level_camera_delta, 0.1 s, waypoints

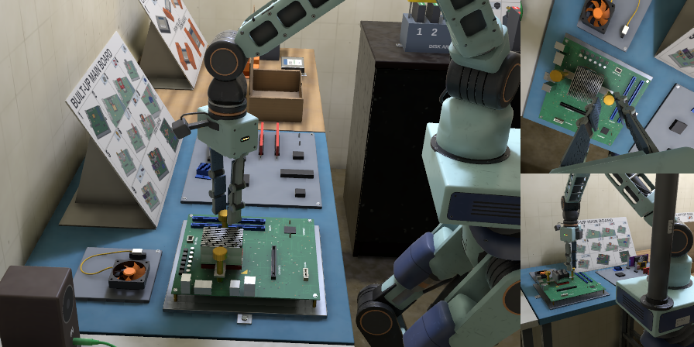R -40 629 1025, 0 100 -1, -63 0 77, 32. Base. Camera 727, 2 48 88, 100 -3 0

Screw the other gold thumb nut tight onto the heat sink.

R500500499499447501500 B500500500
